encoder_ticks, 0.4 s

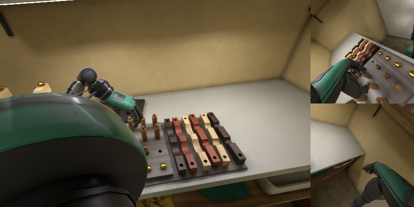R joints 84 35 -51 115 58 -111 61, 464 -93 333, 0 0 -100, 100 0 0, 96, tips 15 -12 123, 21 106 124, 4 106 125, -13 107 122, -28 104 102. L joints -36 33 71 120 92 -98 -55, 219 489 138, 3 0 -100, -79 61 -3, 32, tips 15 -23 124, 24 -70 125, 6 -70 125, -10 -40 66, -21 -38 59. Torso joints 297. Base. Head 56 33. Camera 83 74 520, 44 69 -57, 82 -57 -6
3009,2446,1468,3360,2711,790,2746,96,15,-12,123,21,106,124,4,106,125,-13,107,122,-28,104,102,1642,2422,2855,3416,3099,933,1427,32,15,-23,124,24,-70,125,6,-70,125,-10,-40,66,-21,-38,59,297,0,0,2048,2680,2419

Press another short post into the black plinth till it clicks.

3008,2447,1468,3361,2711,791,2746,96,15,-12,123,21,106,124,4,106,125,-13,107,122,-28,104,102,1618,2472,2777,3428,3158,922,1331,32,15,-24,124,24,-70,125,6,-70,125,-10,-40,66,-21,-39,59,298,0,0,2048,2679,2419
